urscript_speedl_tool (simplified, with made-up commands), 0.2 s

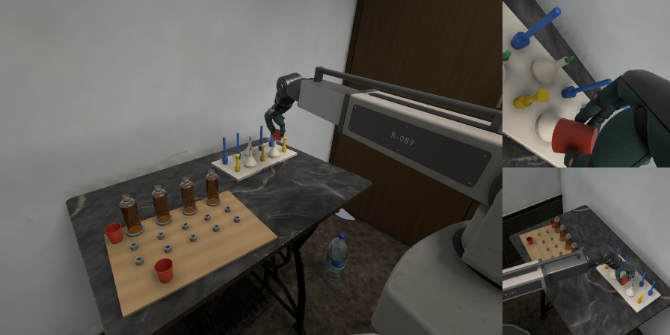R 108 357 946, 29 95 13, -59 7 80, 29, tips 15 23 123, 24 67 123, 6 67 122, -8 30 71, -17 31 64. Base. Camera 499, 1 48 88, 100 -1 0

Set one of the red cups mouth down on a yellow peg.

speedl(in_tool([-0.136, 0.068, 0.012, 0.01, -0.68, 0.18]), a=5)
rq_move(216)
set_thumb([0.000, 0.000, 0.000])
set_index([0.000, 0.000, 0.000])
set_middle([0.000, 0.000, 0.000])
set_ring([0.000, 0.000, 0.000])
set_little([0.000, 0.000, 0.000])
set_base([0.000, 0.000, 0.00])
